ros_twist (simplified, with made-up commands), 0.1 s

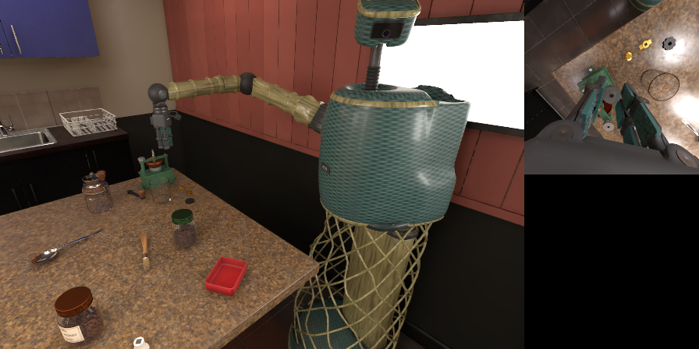R 761 -511 221, 0 0 -100, 39 92 0, 27. Base. Camera 730 838 637, -29 -86 -41, -95 32 0

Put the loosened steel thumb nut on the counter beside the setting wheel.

twist: {linear: {x: -0.041, y: 0.229, z: -0.032}, angular: {x: -0.03, y: -0.01, z: -1.23}}
gripper: {position: 0.000}
cmd_vel: {linear: {x: 0.000, y: 0.000}, angular: {z: 0.00}}
